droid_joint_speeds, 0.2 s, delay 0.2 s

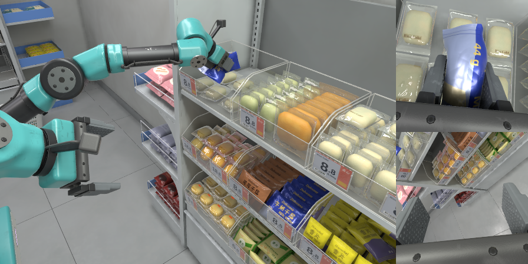R joints -20 -22 142 -68 20 -80, 407 -251 506, 81 15 -56, -26 -77 -58, 94. L joints -17 59 37 -44 46 -147, 940 132 439, 75 7 -65, 9 -100 -1, 39. Camera 334 -679 839, 43 70 -57, 85 -52 0

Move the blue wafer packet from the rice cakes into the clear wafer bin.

[0.00, 0.00, 0.00, 0.00, 0.00, 0.00, 0.00, 0.00, 0.00, 0.01, 0.00, 0.00, 0.00, 0.59]
